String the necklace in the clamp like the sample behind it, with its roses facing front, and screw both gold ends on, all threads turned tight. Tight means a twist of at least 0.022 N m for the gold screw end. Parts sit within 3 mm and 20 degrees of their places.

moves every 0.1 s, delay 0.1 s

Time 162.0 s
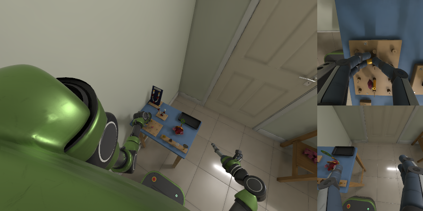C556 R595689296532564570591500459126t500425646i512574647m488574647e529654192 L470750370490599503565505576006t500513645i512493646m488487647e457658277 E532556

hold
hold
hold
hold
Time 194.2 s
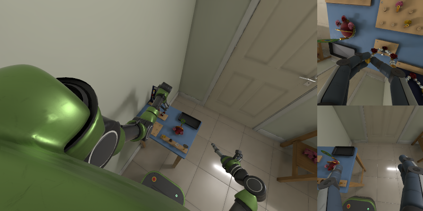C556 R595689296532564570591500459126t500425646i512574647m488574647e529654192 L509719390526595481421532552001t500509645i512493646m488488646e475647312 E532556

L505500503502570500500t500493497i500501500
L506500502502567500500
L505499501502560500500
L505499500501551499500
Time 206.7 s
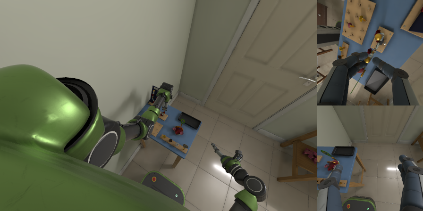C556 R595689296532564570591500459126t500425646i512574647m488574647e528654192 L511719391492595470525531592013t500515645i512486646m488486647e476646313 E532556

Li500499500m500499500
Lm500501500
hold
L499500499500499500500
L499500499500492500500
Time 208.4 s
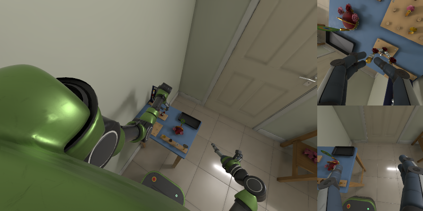C556 R595689296532564570591500459126t500425646i512574647m488574647e528654192 L509719389531595495406532515017t500517646i512483646m488484647e474648311 E532556

L500499495500431501500
L501500495500431500500
L502499495500430500500
L502499495499430500500
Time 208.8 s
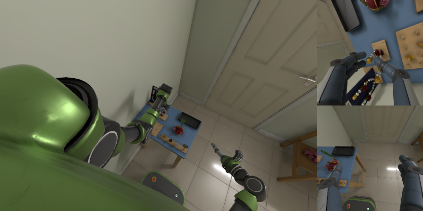C556 R595689296532564570591500459126t500425646i512574647m488574647e528654192 L509719388526595519423532445017t500517646i512483646m488484647e474648309 E532556

L502499496499430500500
L503499497499430500500
L504499498499430500500
L504499499499430500500
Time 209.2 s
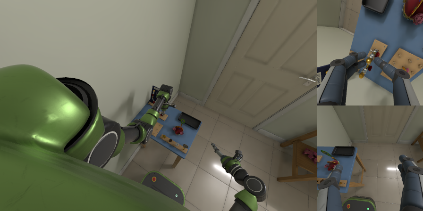C556 R595689296532564570591500459126t500425646i512574647m488574647e528654192 L510719388505595531485532406017t500517646i512483646m488484647e474648309 E532556

L504499499499430499500
L504499500500430499500
L503499500500430499500
L503499501500430500500
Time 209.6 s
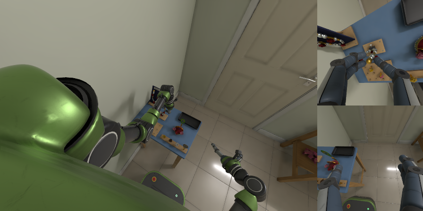C556 R595689296532564570591500459126t500425646i512574647m488574647e528654192 L511719388482595526556532423017t500517646i512483646m488484647e475648310 E532556

L502499502499430499500
L502499503500430499500
L501499504500430499500
L500499504500431499500
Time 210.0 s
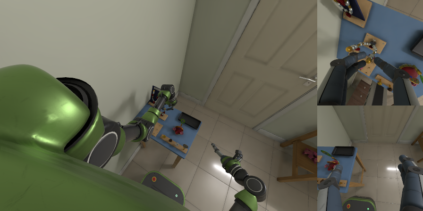C556 R595689296532564570591500459126t500425646i512574647m488574647e528654192 L511719389469595505594531486017t500517646i512483646m488484647e476647311 E532556

L499499503500432499500
L499499503501437500500
L499499502501444500500
L499499502501455500500
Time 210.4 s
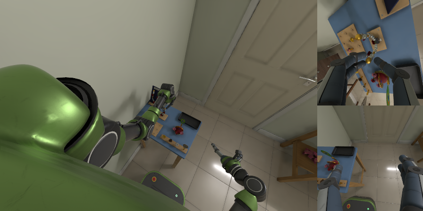C556 R595689296532564570591500459126t500425646i512574647m488574647e528654192 L511719390474595482579531553017t500517646i512483646m488484647e476646313 E532556

L498499501501465499500
L499499500500478500500
L499500499500489500500
hold
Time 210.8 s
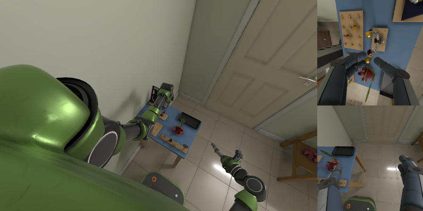C556 R594689296532564570591500459126t500425646i512574647m488574647e528654192 L511719390483595475554531579017t500517646i512483646m488484647e476646313 E532556

hold
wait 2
Lt500494500i500504500m500505500
hold
Lt500494500i500504500m500505500
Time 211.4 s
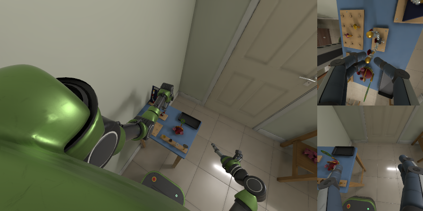C556 R595689296532564570591500459126t500425646i512574647m488574647e528654192 L511719390483595474552531580015t500516646i512484646m488484647e476646313 E532556

Lt500494500i500504500m500505500
Lt500494500i500504500m500505500
Lt500499499i500505500m500506499
Lt500500499i500505500m500507499
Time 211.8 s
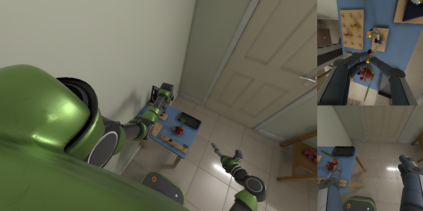C556 R595689296532564570591500459126t500425646i512574647m488574647e528654192 L511719390483595474552531580004t500510646i512488647m488489647e476646313 E532556

Li500506500
Li500506499
L500499500t500497499i500503499m500503499
Lt500493497i500504497m500505497
hold
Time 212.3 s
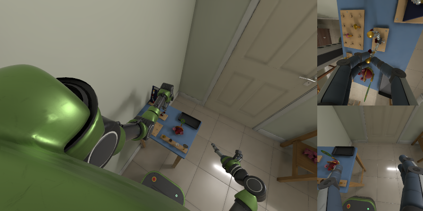C556 R595689296532564570591500459126t500425646i512574647m488574647e528654192 L511719390483595474552531580002t500511646i512491648m488492648e476646313 E532556

Li500505497m500506497
hold
Li500506498
hold
L500499499500504500500
L500499499500512500500
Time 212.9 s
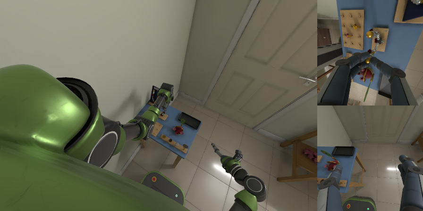C556 R595689296532564570591500459126t500425646i512574647m488574647e528654192 L511719390483595474552531580001t500509645i512491647m488491647e476646313 E532556

L501499498500524500500
L502499497500535500500t500495499i500505499m500506498
L502499496500547500500
L502499495500557500500t500495498i500505498
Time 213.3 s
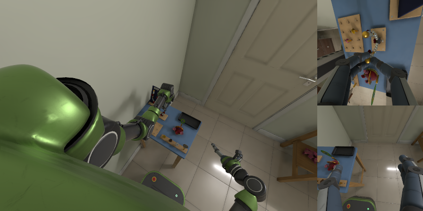C556 R595689296532564570591500459126t500425646i512574647m488574647e528654192 L511719390478595478568531566001t500509645i512491647m488491647e476646313 E532556

L501499495500565499500
L501499494500569499500m500506498
L500499494500571499500t500494498
L499499494500571499500
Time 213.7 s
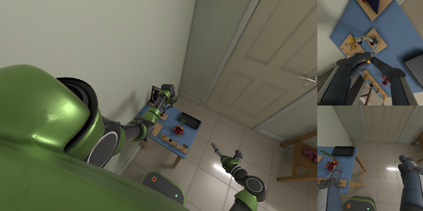C556 R594689296532564570591500459126t500425646i512574647m488574647e528654192 L511719389469595494593531518001t500510645i512492647m488492647e476647312 E532556

L498499495500571500500
L497499495500571500500
L496499496499571500500
L495500497499571500500
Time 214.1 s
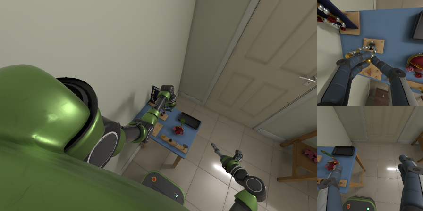C556 R594689296532564570591500459126t500425646i512574647m488574647e528654192 L511719388476595521572532438001t500510646i512492647m488492647e475648310 E532556

L495500498499571500500
L495499499500570500500
L494499500500570500500
L494499501500571501500
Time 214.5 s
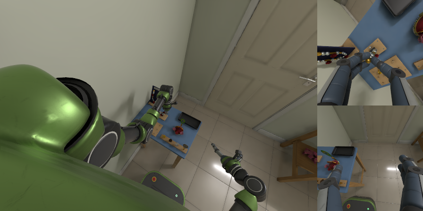C556 R595689296532564570591500459126t500425646i512574647m488574647e528654192 L510719388499595531506531405001t500510646i512492646m488492647e474648309 E532556

L495499502500568501500
L496499502500561501500
L496499502500551501500
L497499502500541501500
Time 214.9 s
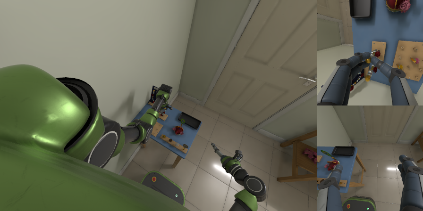C556 R595689296532564570591500459126t500425646i512574647m488574647e528654192 L509719388521595523439531427001t500510646i512492646m488492647e474648310 E532556

L498500501501529501500
L499499500501517500500t500495498i500502499m500504498
L499500500
Li500503499
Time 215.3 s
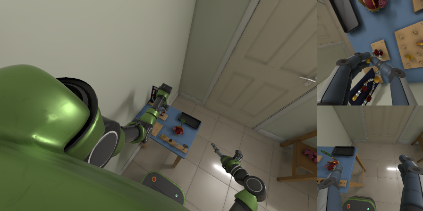C556 R595689296532564570591500459126t500425646i512574647m488574647e528654192 L509719388527595514416531455001t500510646i512492647m488492647e474648310 E532556

hold
hold
L500499500500508500500t500494498i500504498m500506498
L499499501500517500500t500493497i500506498m500507497
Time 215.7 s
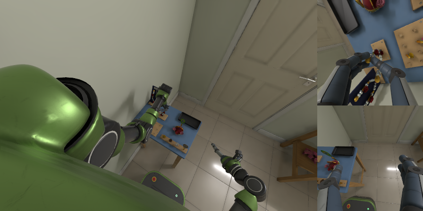C556 R595689296532564570591500459126t500425646i512574647m488574647e528654192 L509719389528595514415531458001t500510646i512491647m488492647e474648310 E532556

L499499502500529500500i500505498
L499499503500539500500t500494498m500505498
L500499504500551500500t500493497m500506498
L500499504501560500500
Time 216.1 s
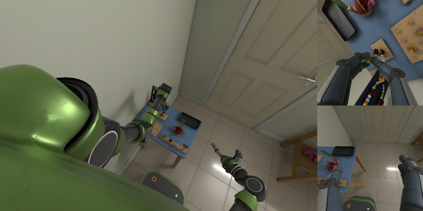C556 R595689296532564570591500459126t500425646i512574647m488574647e528654192 L509719389531595506407531482000t500509645i512492647m488492647e474648311 E532556

L501499504501565500500t500492496i500506497m500507497
L502499504501568500500
L503499504501569500500t500492497m500505498
L503499503501568500500
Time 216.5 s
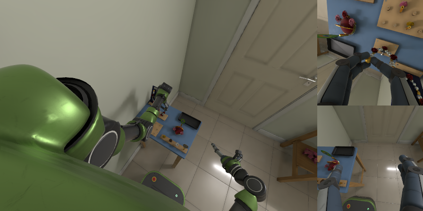C556 R595689296532564570591500459126t500425646i512574647m488574647e529654192 L509719390528595485417532546000t500509645i512490647m488495646e474647312 E532556

L504499502501562500500
L504499501501555500500
L504499500501545500500
L503499499501534500500
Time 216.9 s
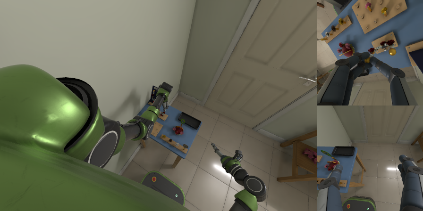C556 R595689296532564570591500459126t500425646i512574647m488574647e529654192 L510719391511595471467531589000t500508645i512490647m488500644e475646313 E532556

L502499498501521500500
L501499498500511499500
hold
hold
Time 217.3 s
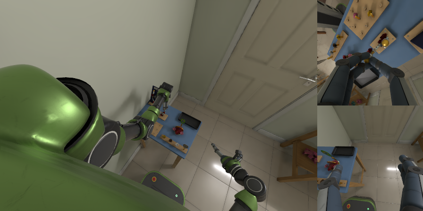C556 R595689296532564570591500459126t500425646i512574647m488574647e528654192 L510719391501595470496530595000t500506644i512491646m488501644e475646313 E532556

L501499497500500500500
hold
hold
hold
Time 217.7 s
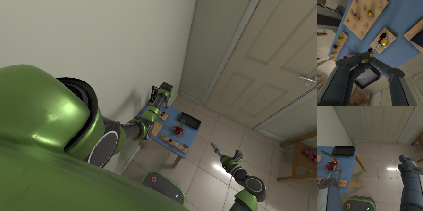C556 R595689296532564570591500459126t500425646i512574647m488574647e528654192 L510719391501595470498530595000t500506644i512491646m488501644e475646313 E532556

Lt500496498i500505498m500497501
Lt500503500i500500499m500491502
Lt500510501i500493500m500484503
Lt500512501i500492500m500482503
L500499497i500492500m500480504
Li500492500m500480504
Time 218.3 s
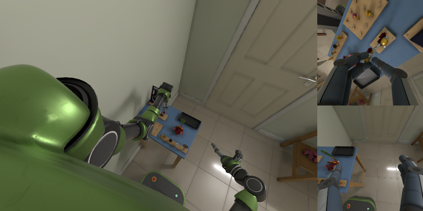C556 R595689296532564570591500459126t500425646i512574647m488574647e528654192 L510719391501595470498530595005t500514645i512488646m488497643e475646313 E532556

Li500493501m500479505
hold
Li500501500m500501500
Lm500506499
